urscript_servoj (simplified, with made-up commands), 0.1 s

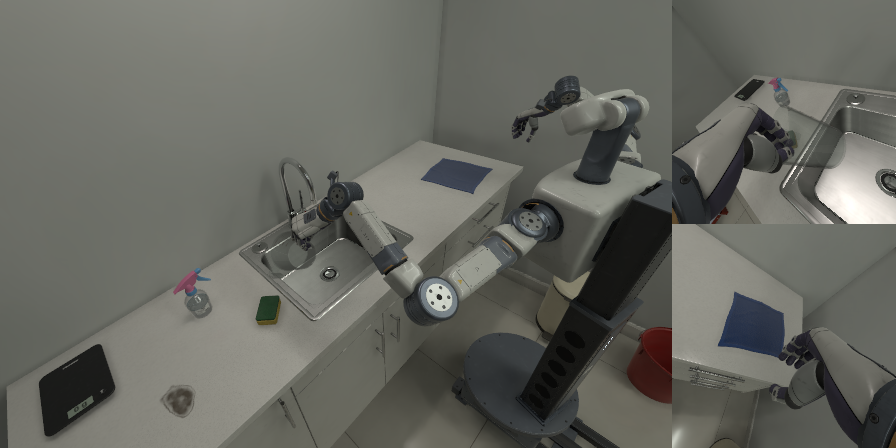R joints 84 66 -41 126 -98 106 -128, 437 -286 1175, 0 0 -100, 100 0 0, 39, tips 14 20 124, 21 74 125, 4 74 125, -12 75 122, -28 77 109. L joints 112 99 -81 96 57 -86 61, 418 698 1160, 30 2 -95, -36 -93 -13, 0, tips 16 -41 123, 21 -53 125, 4 -52 125, -11 -41 119, -28 -50 109. Torso joints 677. Camera -284 906 1755, 72 -32 -61, -48 -87 -12
right: servoj([1.4663, 1.1595, -0.7168, 2.2054, -1.7131, 1.8500, -2.2386])
right: rq_move(151)
right: set_thumb([0.014, 0.020, 0.124])
right: set_index([0.021, 0.074, 0.125])
right: set_middle([0.004, 0.074, 0.125])
right: set_ring([-0.012, 0.075, 0.122])
right: set_little([-0.028, 0.077, 0.109])
left: servoj([1.9461, 1.7349, -1.4123, 1.6701, 0.9925, -1.4954, 1.0694])
left: rq_move(255)
left: set_thumb([0.016, -0.041, 0.123])
left: set_index([0.021, -0.053, 0.125])
left: set_middle([0.004, -0.052, 0.125])
left: set_ring([-0.011, -0.041, 0.119])
left: set_little([-0.028, -0.050, 0.109])
set_torso([0.677])

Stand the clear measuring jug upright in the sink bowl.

right: servoj([1.4652, 1.1609, -0.7164, 2.2047, -1.7126, 1.8484, -2.2397])
right: rq_move(150)
right: set_thumb([0.015, 0.020, 0.124])
right: set_index([0.021, 0.073, 0.125])
left: servoj([1.8979, 1.6529, -1.4197, 1.7218, 0.9179, -1.5935, 1.0888])
left: rq_move(254)
left: set_thumb([0.014, -0.074, 0.105])
left: set_index([0.018, -0.024, 0.108])
left: set_middle([0.005, -0.038, 0.116])
left: set_ring([-0.011, -0.042, 0.119])
